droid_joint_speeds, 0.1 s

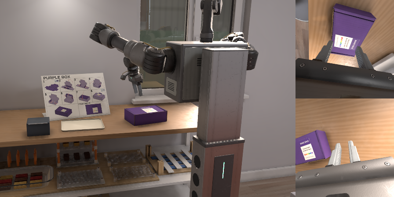R joints 103 31 -111 118 -60 -21 -7, 551 -160 190, 42 17 -89, 4 -99 -17, 20. L joints 111 31 -121 109 -50 10 84, 524 173 197, 7 -26 -96, 99 11 4, 60. Torso joints 760. Base. Camera -1327 832 647, 90 -35 -24, -36 -93 3

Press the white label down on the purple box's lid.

done
